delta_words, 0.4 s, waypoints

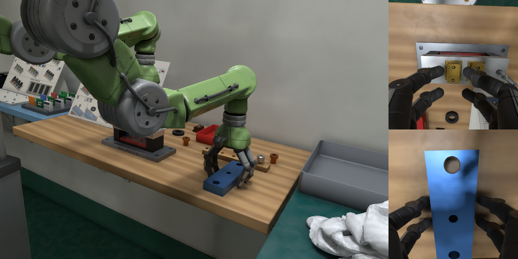R 117 372 732, 0 100 0, -84 0 54, 70, tips 19 -43 146, 18 43 147, -18 43 147, -18 -43 147. L -143 257 913, -1 100 -1, -86 0 51, 26, tips 18 21 146, 18 -21 147, -18 -22 146, -18 22 146. Base. Camera 388, 2 32 95, 100 -7 0

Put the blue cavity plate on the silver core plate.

R right 0 close 1i500500500m500500500r500500500 L up 6 tipaway 0 open 3t500502500i500499500m500500500r500501501 B500500500
